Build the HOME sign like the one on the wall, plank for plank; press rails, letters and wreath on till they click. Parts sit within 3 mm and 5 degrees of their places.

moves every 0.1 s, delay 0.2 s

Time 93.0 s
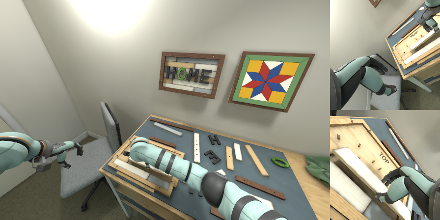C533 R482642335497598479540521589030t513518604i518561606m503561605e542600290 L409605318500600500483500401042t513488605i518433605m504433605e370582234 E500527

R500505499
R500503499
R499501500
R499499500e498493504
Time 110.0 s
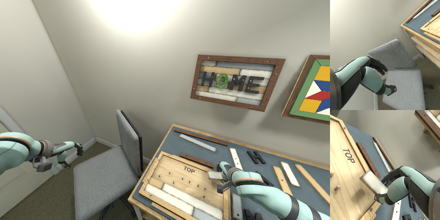C533 R564638322505599512508487599030t513516604i518558605m503558605e619603248 L409605319500600500483500401042t513488605i518433605m504433605e369582234 E500527

R445499522504510500500e438522532
R445499523505509500500e436514528
R446499523505509500500e438506525
R450503521504508501500e444499523
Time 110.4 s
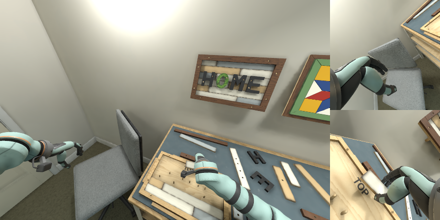C533 R539638333508598517524482595030t513516604i518558605m503558605e591619264 L409605318500600500483500401042t513488605i518433605m504433605e370582234 E500527

R455507519503506501500e456492522
R468509514502504501500e470490518
R480510509e482492511
R492507504
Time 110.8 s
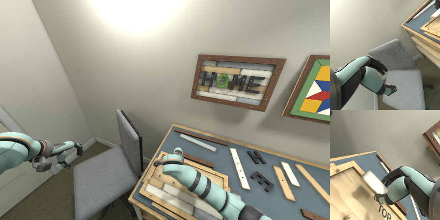C533 R516639343511597521535477591030t513516604i518558605m503558605e566618275 L409605318500600500483500401042t513488605i518433605m504433605e370582234 E500527

hold
R502499499
hold
hold
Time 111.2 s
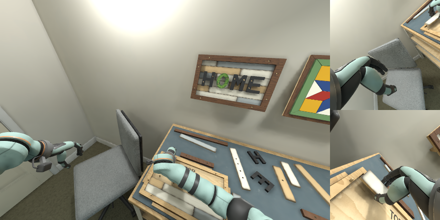C533 R510642346510597522537476590030t513516604i518558605m503558605e561617278 L409605318500600500483500401042t513488605i518433605m504433605e370582234 E500527

hold
hold
R502499500
hold
hold
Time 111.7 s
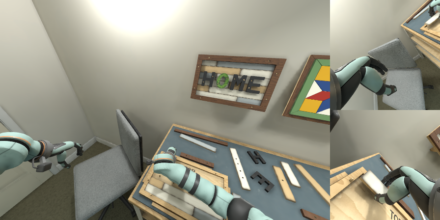C533 R510642346510597522537476590030t513516604i518558605m503558605e561617278 L409605318500600500483500401042t513488605i518433605m504433605e370582234 E500527

hold
R501502499
R502506499500501499500
R502507499
R501507499
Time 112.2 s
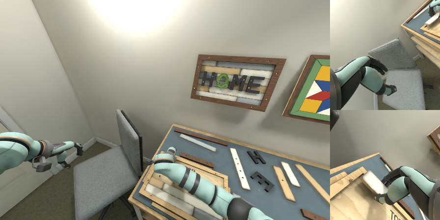C533 R510643346510597522537476590030t513516604i518558605m503558605e562617278 L409605318500600500483500401042t513488605i518433605m504433605e370582234 E500527

R500506499
R500505499
R499503500
R497500501
